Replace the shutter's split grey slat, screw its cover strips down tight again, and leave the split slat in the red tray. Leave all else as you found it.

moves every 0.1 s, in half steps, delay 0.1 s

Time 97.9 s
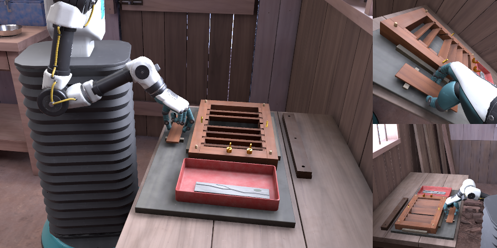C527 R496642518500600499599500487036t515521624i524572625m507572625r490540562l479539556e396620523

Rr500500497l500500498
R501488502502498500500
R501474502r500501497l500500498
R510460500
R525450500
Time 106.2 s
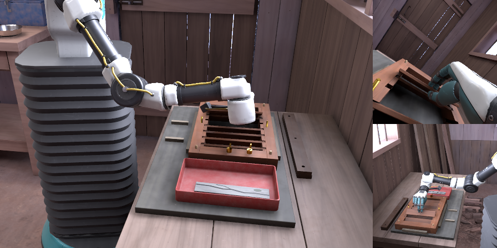C527 R543631529507579561509439578006t515533625i524554626m507554627r490540566l478539559e463600493

R497486503t501509497i499498498m499496497r500500498l501500499
R498478500t501514496i499497498m499494497r500500497l501500497
R497478487t501512496i499496498r500500497
R495484476i499494498m500494497r500500497l501500497
R496492466498500501500m500493497r500500497
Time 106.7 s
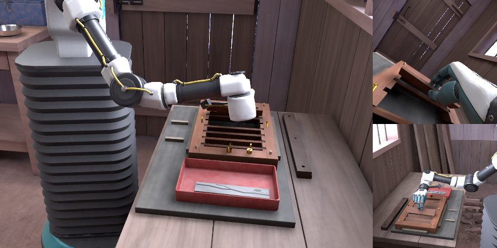C527 R543628527507579561510439579003t515536624i524554625m506553626r490540563l479539557e463599492

R495496462r500500497l501501498
R493500461496500499500r500500497l500500498
R493502461496500499500
R493500468m499494497r500501498l500500498
R494498472498500501500
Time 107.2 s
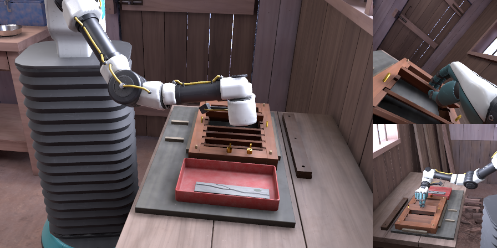C527 R542628517507581559510441580003t515535624i524553625m507553626r490540559l479539553e463596487

R497498485
Rr499501499l500501499
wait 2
Rr500501499l500501499
R497496503500500498500
R497494503503498497500
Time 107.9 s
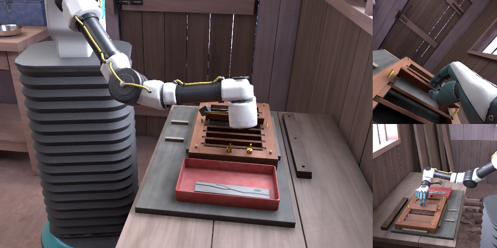C527 R542628514507581558510441580003t515535624i524553625m507553626r490541557l478541551e464594486

R499494504504494493500
R501494504506494491500
R501496504506494493500
R499498504503496495500
R497502503499498496500
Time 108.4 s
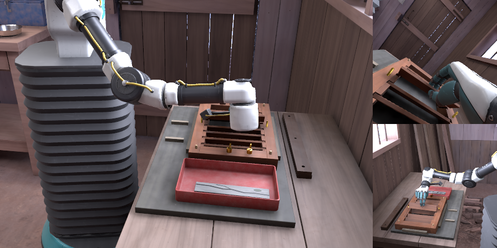C527 R542628515509578562503438578003t515535624i524553625m507553626r490542556l478541551e466593487

R495506505499502496500
R495504505499504496500
R493502504500504498500
R491498504
R489498504
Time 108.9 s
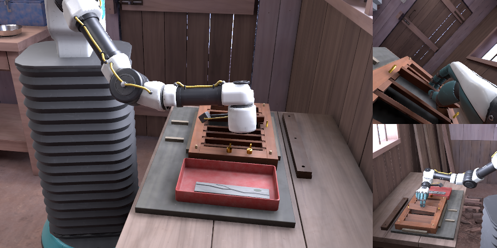C527 R542630515512578562503438578003t515535624i524553625m507553626r490542556l478541551e463595487

R491496502
R493500503499500504500
R495504503501500506500
R499506506500498508500
R501506506500496508500
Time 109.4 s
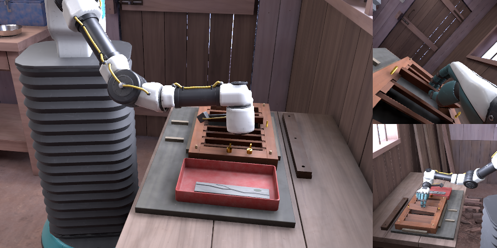C527 R541630515511578562505438578003t514535624i524553625m506553626r490542556l478541551e463595486

R500504508501496506500
R501504506501498504500
hold
hold
hold
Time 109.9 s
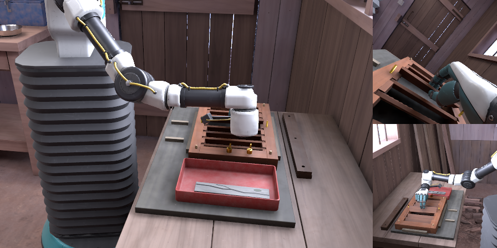C527 R542632516506578562506437578003t515535624i524553625m506553626r490542556l478541551e467594490

R497502503494504501500
R499506506487508501500
R500510510479508501500
R499510514477504503500
R500512516474500504500
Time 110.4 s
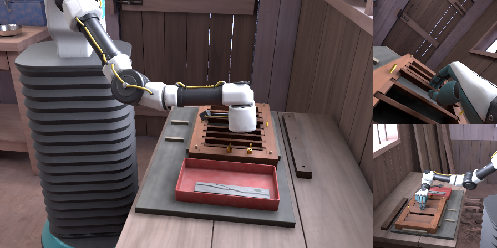C527 R542634517507583556509443582003t515536624i524553625m507553626r490542556l478541551e464596489

R501512515474500504500
R501510515477500503500
R499510512481500502500
R499510512485500501500
R499512512487500501500
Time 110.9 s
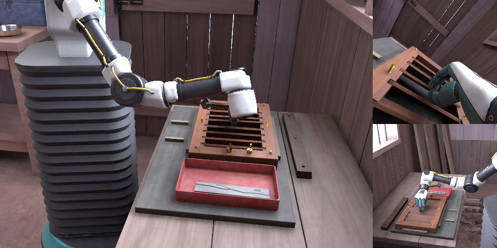C527 R543637520505592539511460591004t515535624i524553625m507553625r490542556l478541551e463600493

R499512512487502501500
R500510508489500502500
hold
R498504501496500501500i499497498r500501499
hold
